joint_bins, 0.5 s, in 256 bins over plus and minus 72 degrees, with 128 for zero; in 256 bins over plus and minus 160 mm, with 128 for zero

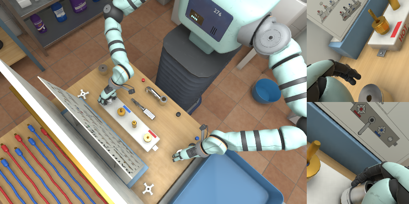R joints 50 33 -63 92 47 -93 111, 522 -114 53, 0 0 -100, 97 -25 0, 39, tips 14 13 105, 21 64 105, 5 66 106. L joints 51 78 -81 108 46 -31 60, 451 317 63, 0 0 -100, -93 36 0, 67, tips 13 1 105, 20 -79 106, 5 -79 106. Torso joints 298. Base. Camera 653 234 881, -32 -22 -92, -71 70 9

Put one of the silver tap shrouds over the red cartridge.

146 150 102 121 163 216 1 133 128 130 128 128 127 128 128 127 128 128 128 128 128 128 128 128 213 128 128 128 128 128 128 128 128 128 129 128 128 128
